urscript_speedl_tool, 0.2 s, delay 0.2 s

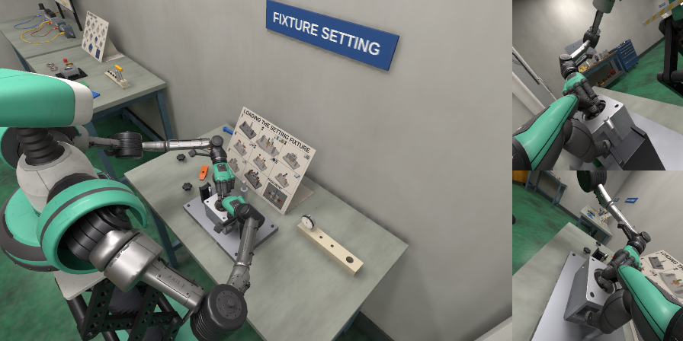R -103 872 682, -15 96 23, -48 -27 84, 35, tips 15 17 124, 24 69 126, 7 64 125, -10 43 56, -22 42 51. L -138 870 769, 0 89 -45, -34 42 84, 37, tips 15 -17 124, 23 -71 125, 7 -68 125, -10 -43 56, -22 -42 51. Base. Camera 963, 0 68 73, 100 0 0

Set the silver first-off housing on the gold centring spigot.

speedl(in_tool([0.000, -0.001, 0.005, 0.00, 0.00, 0.00]), a=5) # right
rq_move(163) # right
set_thumb([-0.010, -0.118, 0.025]) # right
set_index([0.006, 0.064, 0.016]) # right
set_middle([0.005, 0.057, 0.028]) # right
set_ring([0.000, 0.000, 0.000]) # right
set_little([0.000, 0.000, 0.000]) # right
speedl(in_tool([-0.001, 0.000, 0.009, -0.01, 0.02, 0.00]), a=5) # left
rq_move(158) # left
set_thumb([0.005, 0.123, 0.025]) # left
set_index([0.004, -0.055, 0.013]) # left
set_middle([0.007, -0.048, 0.018]) # left
set_ring([0.000, 0.000, 0.000]) # left
set_little([0.000, 0.000, 0.000]) # left
set_base([0.000, 0.000, 0.00])
